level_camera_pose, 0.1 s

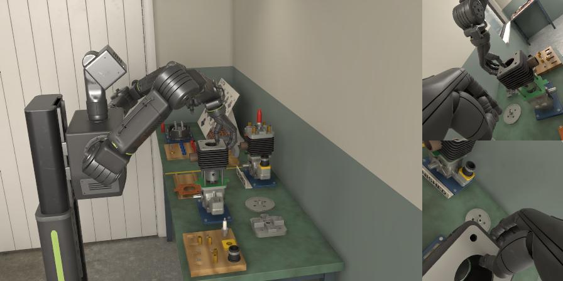R 28 526 1422, -27 96 -8, 94 28 20, 20, tips 13 27 104, 18 59 105, 3 59 105, -10 57 102, -22 55 92. L -81 465 1635, 17 95 -26, -51 31 80, 0, tips 18 -37 67, 14 -40 105, 5 -37 62, -9 -34 56, -19 -32 50. Base. Camera 776, -1 34 94, 100 2 0
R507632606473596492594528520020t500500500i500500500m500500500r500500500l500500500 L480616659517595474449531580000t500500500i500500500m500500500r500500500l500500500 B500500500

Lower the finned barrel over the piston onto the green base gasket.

R507633606472596491594529520004t505547463i499469486m502482492r500492498l500499500
